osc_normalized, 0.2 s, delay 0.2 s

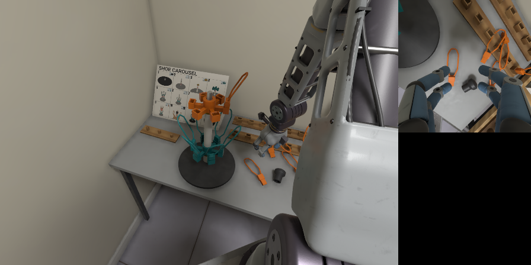R 650 -267 118, 22 -14 -97, 16 -97 17, 53, tips 19 -35 147, 18 34 147, -18 35 146, -18 -35 146. Base. Head -19 44. Camera 252 163 698, 68 -23 -69, -32 -95 0

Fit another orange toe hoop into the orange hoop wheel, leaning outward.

[0.073, 0.065, -0.174, 0.085, 0.168, -0.089, 0.15, 0.000, 0.000, 0.000, 0.000, 0.000, 0.000, 0.000, 0.000, 0.000, 0.000, 0.000, 0.000, 0.000, 0.000, 0.000, 0.000, 0.000]
